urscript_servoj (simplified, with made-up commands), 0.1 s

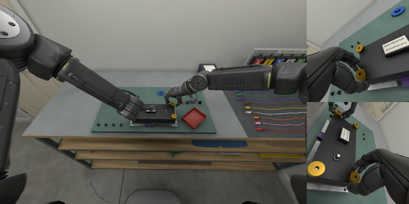R joints 105 39 -126 98 112 -27 -22, 531 -102 91, 1 -1 -100, 43 90 -1, 32, tips 13 17 105, 20 61 106, 6 62 105, -8 34 51, -18 33 46. L joints 119 16 -138 124 59 -66 137, 458 98 92, -1 1 -100, -93 -37 0, 33, tips 12 -17 105, 20 -62 106, 5 -62 106, -8 -35 51, -18 -33 46. Torso joints 743. Base. Head 0 49. Camera 132 -1 560, 66 0 -75, 0 -100 0
right: servoj([1.8343, 0.6742, -2.2063, 1.7148, 1.9611, -0.4667, -0.3757])
right: rq_move(154)
right: set_thumb([0.013, 0.017, 0.105])
right: set_index([0.020, 0.061, 0.106])
right: set_middle([0.006, 0.062, 0.105])
right: set_ring([-0.008, 0.034, 0.051])
right: set_little([-0.018, 0.033, 0.046])
left: servoj([2.0767, 0.2809, -2.4116, 2.1662, 1.0367, -1.1552, 2.3829])
left: rq_move(152)
left: set_thumb([0.012, -0.017, 0.105])
left: set_index([0.020, -0.062, 0.106])
left: set_middle([0.005, -0.062, 0.106])
left: set_ring([-0.008, -0.035, 0.051])
left: set_little([-0.018, -0.033, 0.046])
set_torso([0.743])
set_base([0.000, 0.000, 0.0000])
set_head([0.0011, 0.8496])

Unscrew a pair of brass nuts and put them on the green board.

right: servoj([2.0563, 0.5123, -2.5330, 1.8225, 1.5075, -0.2025, 0.4895])
right: rq_move(152)
right: set_thumb([0.012, 0.017, 0.105])
right: set_index([0.020, 0.061, 0.105])
right: set_ring([-0.008, 0.034, 0.054])
right: set_little([-0.018, 0.033, 0.047])
left: servoj([2.0426, 0.4267, -2.3972, 2.2201, 0.8371, -1.0698, 2.1308])
left: set_ring([-0.008, -0.035, 0.053])
left: set_little([-0.018, -0.034, 0.047])
set_base([0.000, 0.000, 0.0003])
set_head([-0.0003, 0.8496])
